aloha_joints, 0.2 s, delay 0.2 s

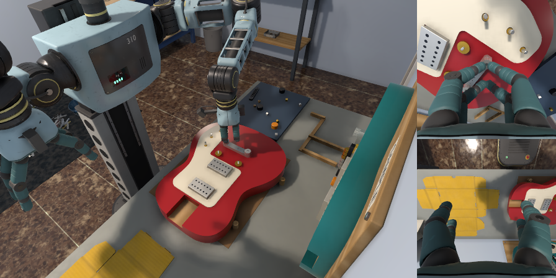R joints 0 109 28 113 -61 107 122, 353 -361 321, 0 0 -100, 0 100 0, 112, tips 19 -66 131, 19 66 131, -19 66 131, -19 -66 131. L joints 98 32 -106 109 -92 78 -160, 433 89 79, 7 5 -100, -56 83 0, 2, tips 19 9 131, 19 -9 131, -19 -6 130, -19 5 130. Torso joints 676. Base. Camera 776 -415 684, -47 53 -71, 80 60 -7
[1.712, 0.565, -1.855, 1.904, -1.606, 1.361, -2.787, 0.02, 0.019, 0.009, 0.131, 0.019, -0.009, 0.131, -0.019, -0.006, 0.130, -0.019, 0.005, 0.130, 0.000, 1.895, 0.489, 1.972, -1.062, 1.860, 2.130, 1.00, 0.019, -0.066, 0.131, 0.019, 0.066, 0.131, -0.019, 0.066, 0.131, -0.019, -0.066, 0.131, 0.676, 0.000, 0.000, 0.000]

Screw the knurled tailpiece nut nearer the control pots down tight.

[1.713, 0.564, -1.863, 1.908, -1.619, 1.343, -2.932, 0.00, 0.019, -0.004, 0.125, 0.019, 0.012, 0.121, -0.019, 0.011, 0.121, -0.019, -0.011, 0.121, -0.003, 1.901, 0.492, 1.966, -1.057, 1.859, 2.127, 1.00, 0.019, -0.066, 0.131, 0.019, 0.066, 0.131, -0.019, 0.066, 0.131, -0.019, -0.066, 0.131, 0.674, 0.000, 0.000, 0.000]
